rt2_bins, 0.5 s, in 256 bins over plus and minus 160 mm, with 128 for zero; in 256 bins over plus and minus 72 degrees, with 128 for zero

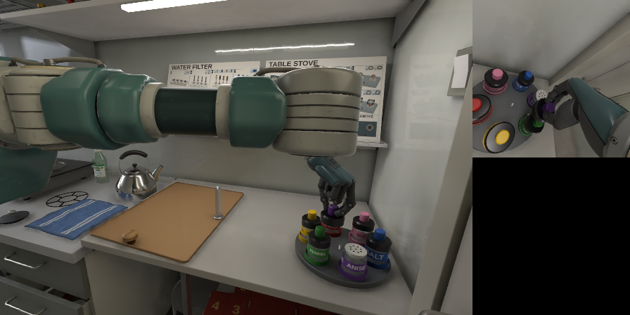R 398 -576 1029, -1 0 -100, -47 -88 0, 16, tips 16 30 124, 24 61 125, 6 61 125, -10 42 56, -22 42 51. Base. Camera -174 -502 1303, 92 29 -27, 31 -95 0

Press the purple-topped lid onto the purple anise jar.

0 108 92 97 129 128 118 254 128 128 128 128 128 128 128 128 128 128 128 128 128 128 128 128 128 128
